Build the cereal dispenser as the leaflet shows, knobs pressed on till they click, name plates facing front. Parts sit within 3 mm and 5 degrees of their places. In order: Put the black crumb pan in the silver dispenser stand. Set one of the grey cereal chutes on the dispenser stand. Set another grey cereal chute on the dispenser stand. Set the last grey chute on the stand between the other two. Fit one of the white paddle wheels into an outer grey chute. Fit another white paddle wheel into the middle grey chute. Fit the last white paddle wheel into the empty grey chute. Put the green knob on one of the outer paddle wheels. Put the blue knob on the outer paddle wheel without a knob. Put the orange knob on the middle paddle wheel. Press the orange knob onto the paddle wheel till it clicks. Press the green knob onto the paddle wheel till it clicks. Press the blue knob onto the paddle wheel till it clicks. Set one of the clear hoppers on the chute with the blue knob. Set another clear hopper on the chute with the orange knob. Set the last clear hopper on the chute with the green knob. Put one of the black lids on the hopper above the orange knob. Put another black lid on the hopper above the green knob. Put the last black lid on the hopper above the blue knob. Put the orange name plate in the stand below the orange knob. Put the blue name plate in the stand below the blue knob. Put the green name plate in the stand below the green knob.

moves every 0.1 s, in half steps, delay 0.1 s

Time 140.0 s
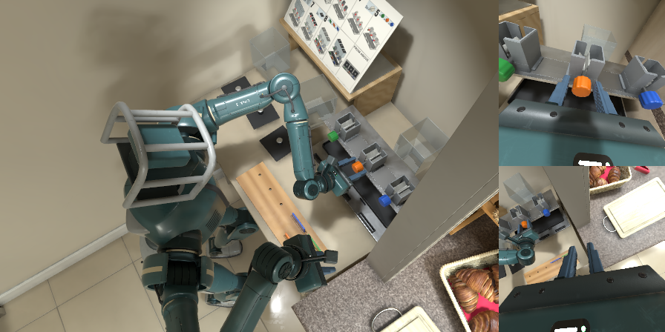C564 R521741299555582515527500404020e451720232 L556803388580536547551498414044e500745426

L459490475500502503500e501486486
L452486470501506507500
L469482479505512514500
L495484497505518524540
L510486505505522527540
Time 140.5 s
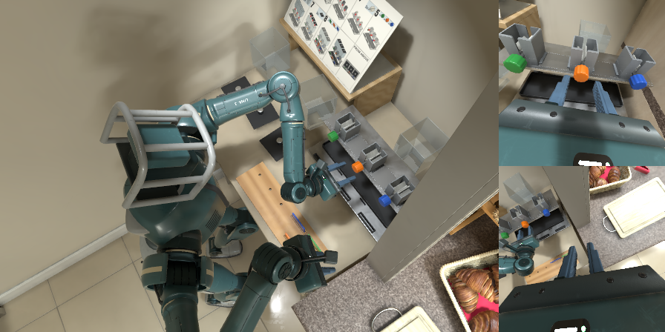C564 R521741299555582515527500404020e451720232 L547799383580543541543506410045e498740427

L511488506505524527540
L512488505505526527540
L514490507504528526540
L514492507504528526538
L514490507504528526500
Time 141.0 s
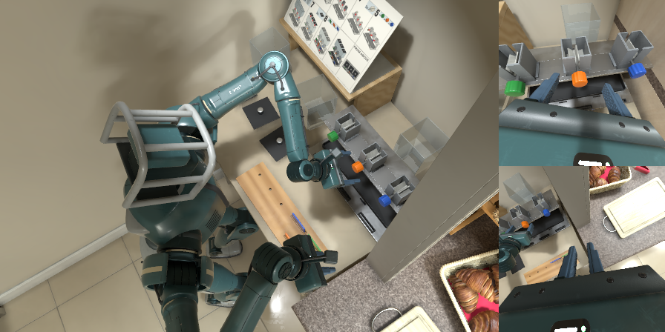C564 R521741299555582515527500404020e451720232 L550797385575561524517518403090e492734439

L514490507503530524500
L514490507503530521500
L514490507503532521500
L514490507503532521500
L512490508501532520500e480494526
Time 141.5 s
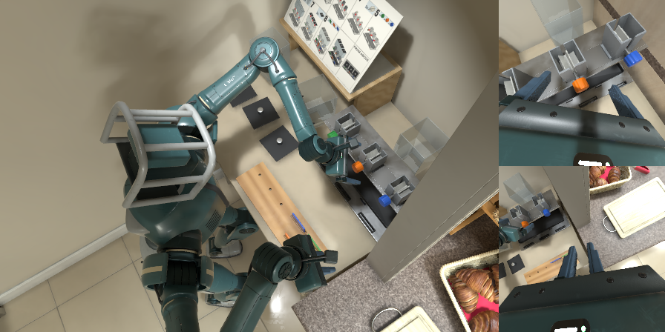C564 R521741299555582515527500404020e451720232 L554794386566575507487521403110e487733447

L511490506502534517500
L512490505500534516500
L514492507499534517500
L512492508498536515500
L512490508499536514500
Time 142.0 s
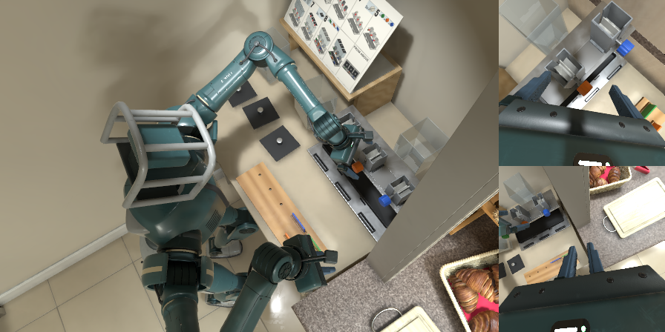C564 R521741299555582515527500404020e451720232 L557791388551585486451515414110e483734454

L512492508498536513500
L511492506496536511500
L512492508496536511500
L512494508494538511500
L512498508492536509500
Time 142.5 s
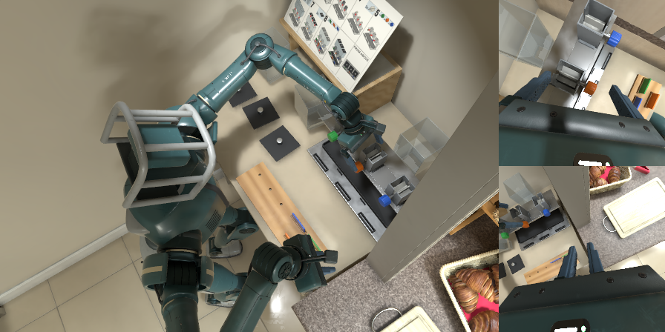C564 R521741299555582515527500404020e451720232 L561788390534589468424505435110e484740455

L514502509495530507500
L511510506497522505500
L505516503497512503500
L501514502
hold
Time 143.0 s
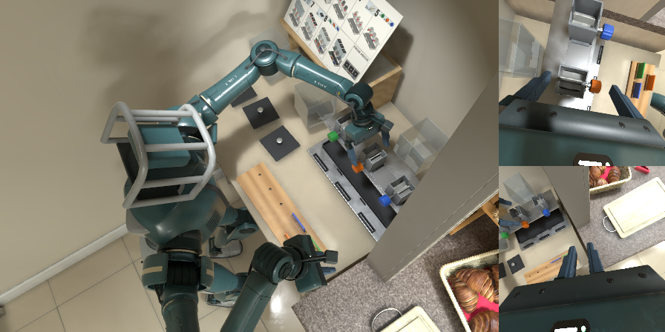C564 R521741299555582515527500404020e451720232 L563790391524588459414499449110e486744454

hold
L500500500500502500500
hold
hold
hold
L502508499
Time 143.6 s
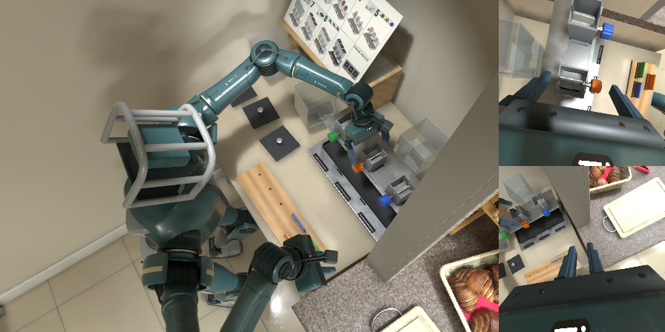C564 R521741299555582515527500404020e451720232 L563791391523588459414500449110e486745454

L502518496
L500534497
L499544498
L500538500
L501526502498500501500
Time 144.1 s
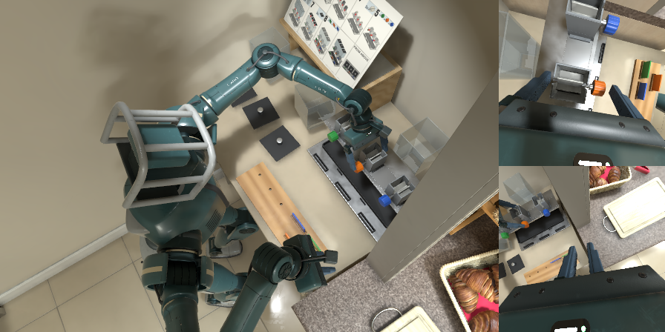C564 R521741299555582515527500404020e451720232 L563798391523588459414499449110e487748454

L503514503
L505510503
L504510502
L501514502
L500516500
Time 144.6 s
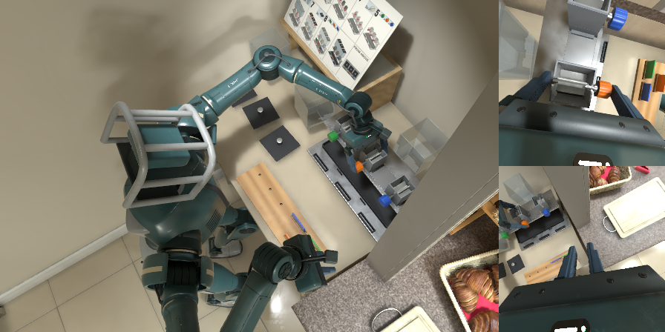C564 R521741299555582515527500404020e451720232 L564803391523588459414499449110e488750454

L500518500e503500497
hold
L500502500
hold
hold
L500500500500500500460
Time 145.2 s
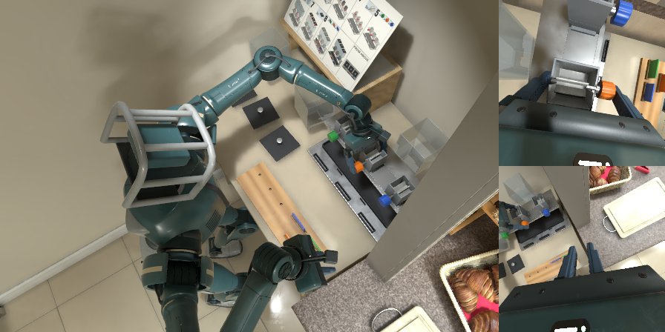C564 R521741299555582515527500404020e451719232 L564805391523588459414499449110e488750454

L500500500500500500460
L500500500500500500460
L501500502502500499460
L501500502502500499460
L501500502500500500460
